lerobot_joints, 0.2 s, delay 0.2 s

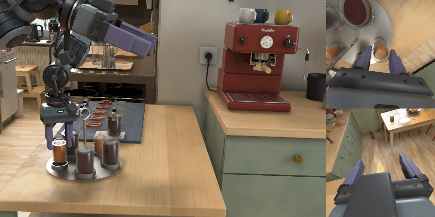R joints -7 22 -6 135 10 -59 16, 526 -291 1228, 93 -9 -36, -10 -100 1, 94. L joints 65 17 -119 105 -60 -31 -67, 268 69 884, -1 0 -100, -88 -47 0, 45. Torso joints 606. Base. Camera 544 -961 1302, 3 96 -28, 100 -1 4
{"right_j1.pos": -7.4, "right_j2.pos": 22.0, "right_j3.pos": -5.6, "right_j4.pos": 134.6, "right_j5.pos": 10.3, "right_j6.pos": -59.0, "right_j7.pos": 15.6, "right_grip.pos": 100, "left_j1.pos": 65.5, "left_j2.pos": 17.3, "left_j3.pos": -118.9, "left_j4.pos": 104.7, "left_j5.pos": -59.9, "left_j6.pos": -31.1, "left_j7.pos": -66.7, "left_grip.pos": 48, "t1.pos": 605.9, "forward.pos": 0.0, "left.pos": 0.0, "turn_left.pos": 0.0}

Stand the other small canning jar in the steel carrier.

{"right_j1.pos": -7.4, "right_j2.pos": 22.0, "right_j3.pos": -5.6, "right_j4.pos": 134.6, "right_j5.pos": 10.2, "right_j6.pos": -59.0, "right_j7.pos": 15.7, "right_grip.pos": 100, "left_j1.pos": 65.3, "left_j2.pos": 17.4, "left_j3.pos": -119.0, "left_j4.pos": 104.5, "left_j5.pos": -59.5, "left_j6.pos": -31.2, "left_j7.pos": -67.1, "left_grip.pos": 43, "t1.pos": 605.9, "forward.pos": 0.0, "left.pos": 0.0, "turn_left.pos": 0.0}
